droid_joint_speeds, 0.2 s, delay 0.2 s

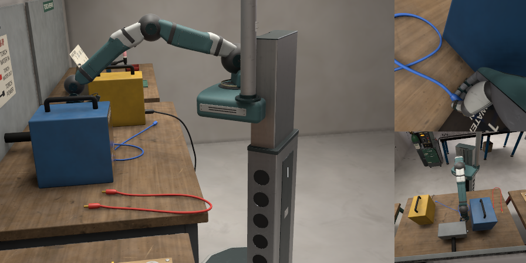R joints -35 62 68 43 -91, 594 330 907, 43 -43 -79, -41 69 -60, 11, tips 15 34 124, 20 59 125, 4 61 125. Torso joints 728. Base. Camera -631 1585 1507, 46 -83 -32, -88 -47 -3

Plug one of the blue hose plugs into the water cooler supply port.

[0.00, 0.02, -0.03, -0.03, 0.03, 1.00, 0.000, 0.000, 0.000, 0.000, 0.000, 0.000, 0.000, 0.000, 0.000, 0.000, 0.000, 0.000, 0.00]
